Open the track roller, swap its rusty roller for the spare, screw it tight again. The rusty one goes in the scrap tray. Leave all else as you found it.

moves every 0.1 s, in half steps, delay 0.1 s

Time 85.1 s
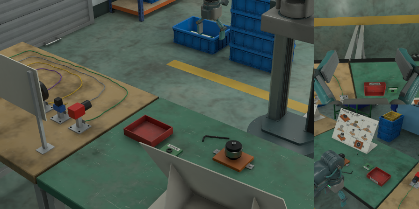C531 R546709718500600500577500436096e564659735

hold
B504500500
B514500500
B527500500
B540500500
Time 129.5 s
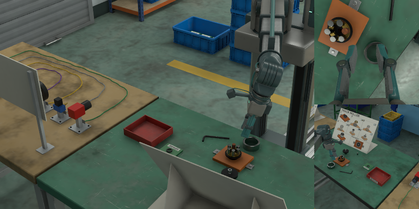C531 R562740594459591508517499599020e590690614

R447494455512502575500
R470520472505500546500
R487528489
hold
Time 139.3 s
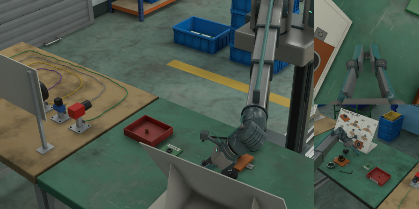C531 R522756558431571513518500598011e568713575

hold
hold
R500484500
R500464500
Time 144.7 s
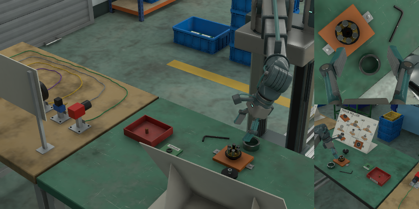C531 R564741595467594506463481591074e588689616

R554522541504408428500
R540536530499432448500
R523548517498460470500
R510540507
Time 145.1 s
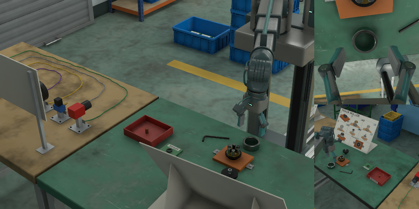C531 R572746601498600500425498566074e579690625

hold
R500508500
R500502500500500498500
hold
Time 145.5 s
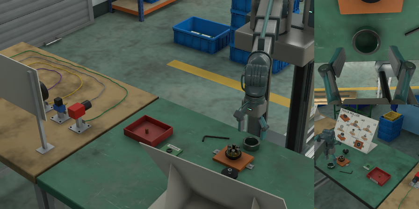C531 R572749601500600500423500564074e579693625

hold
hold
R500520500
R500538500
R500550500
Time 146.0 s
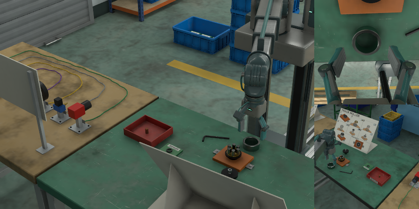C531 R572750601500600500423500564074e578695625

R500548500
R500536500
R500526500
hold
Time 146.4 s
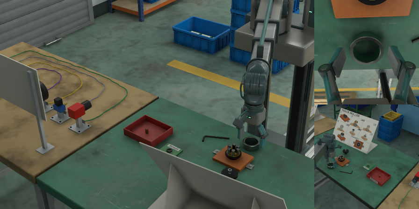C531 R572758601500600500423500564074e578701625

R500506500
hold
R500500500500500500475
R500500500
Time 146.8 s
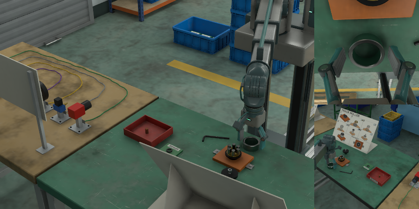C531 R572759601500600500423500564074e578701625

hold
hold
hold
hold
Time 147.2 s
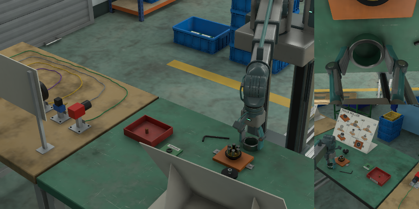C531 R572759601500600500423500564060e578701625

hold
hold
R500476500
R498450498
R492416492
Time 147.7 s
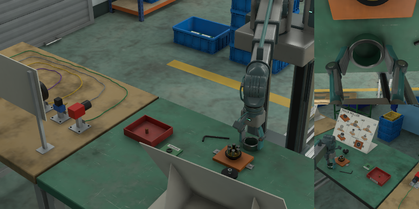C531 R572758601500600500423500564059e578699625

R479398481
R453414455
R426444429
R415474417
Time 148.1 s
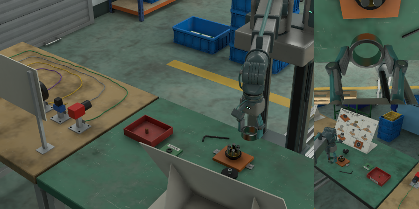C531 R566742595500600500423500564059e573687619

R419490421
R441508444
R464520468
R485522487
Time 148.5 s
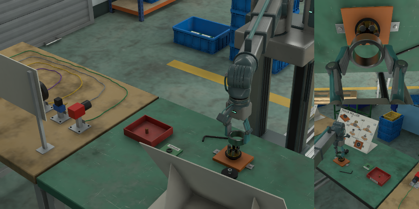C531 R555742585501600501423500564059e562687608

hold
hold
R500500500
hold
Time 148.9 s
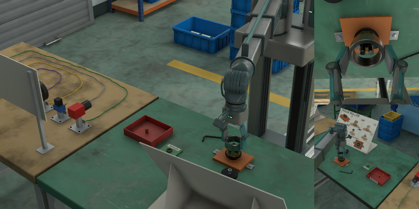C531 R554744584500600500423500564059e562689607

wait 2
R500500500
R500504500
R500506500
R500506500
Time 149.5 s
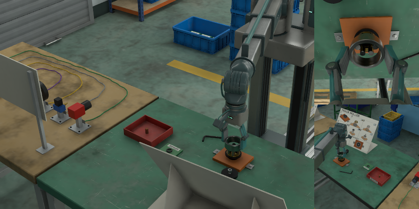C531 R554745584500600500423500564059e562689607

R500504500
R500506500
R500508500
R500510500
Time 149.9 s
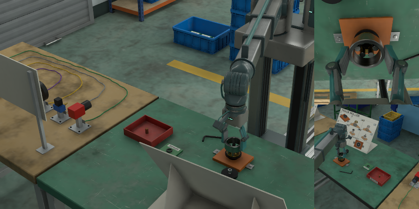C531 R554746584500600500423500564059e562690607

R500510500
R500510500
R500510500
R500512500
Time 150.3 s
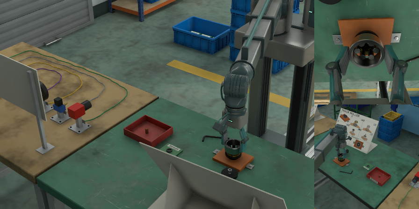C531 R554748584500600500423500564059e562692607

R500512500
R502512500
R502510500
R500508500
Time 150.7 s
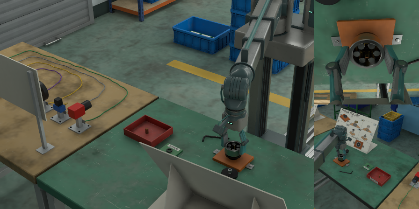C531 R554750584500600500423500564059e562694607

R500506500
R500506500
hold
hold
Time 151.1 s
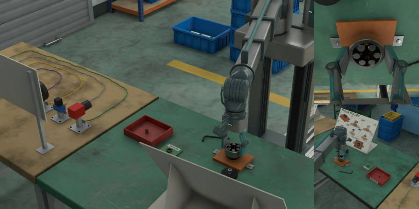C531 R554751584500600500423500564059e562695607

R500502500500500500512
hold
hold
hold
R500496500
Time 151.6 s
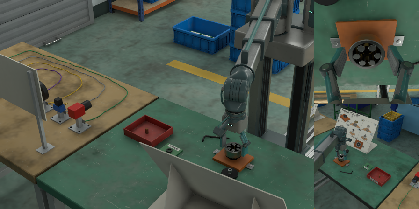C531 R554752584500600500423500564072e562695607

R500478500
R498458496
R493442476500496500500
R487442449500492500500
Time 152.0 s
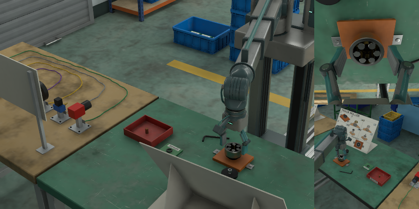C531 R554748583500600500423500564072e561690606

R481460415500486500500
R474478392500484500500
R473494382500482500500
R473504388500484500500
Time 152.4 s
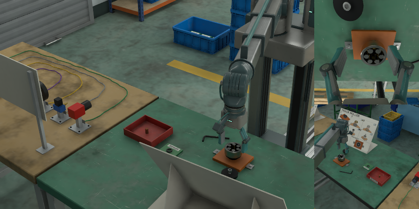C531 R551741570500600500419500558072e558686591

R481520421500488500500
R489532455
R495528484
hold
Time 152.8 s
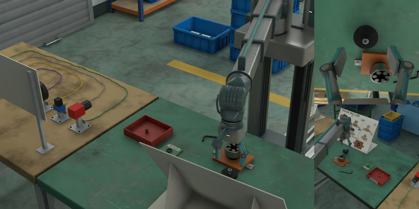C531 R548744557500600501415500553072e555689580

R500504498
hold
hold
R500518500
R500534500
